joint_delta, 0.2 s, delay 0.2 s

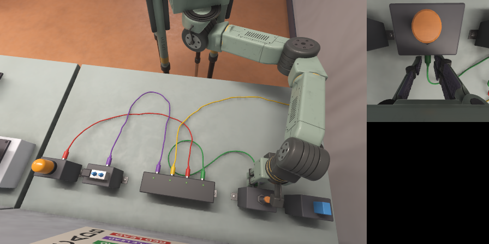R joints -47 102 78 84 81 98 -16, 802 29 64, 8 -3 -100, -39 -92 0, 29. Torso joints 581. Base. Camera 793 -204 677, -37 8 -93, 24 97 -1

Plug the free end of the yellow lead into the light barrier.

R433524471561470518397501 B500500500
